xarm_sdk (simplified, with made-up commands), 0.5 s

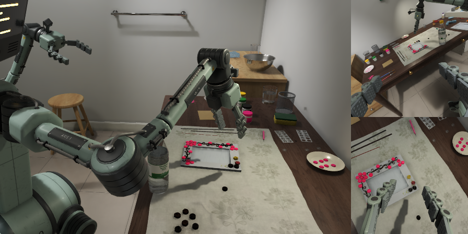R 477 -595 139, 41 -9 -91, -21 -98 0, 60. L 448 32 268, 19 -91 -37, -98 -16 -10, 116. Camera -218 -876 517, 74 51 -43, 57 -82 1
right.set_servo_cartesian([476.6, -595.4, 139.0, -179.9, -24.6, -12.2])
right.set_gripper_position(442)
left.set_servo_cartesian([448.4, 31.7, 268.0, -164.0, -67.7, -95.4])
left.set_gripper_position(850)

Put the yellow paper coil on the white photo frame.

finish()
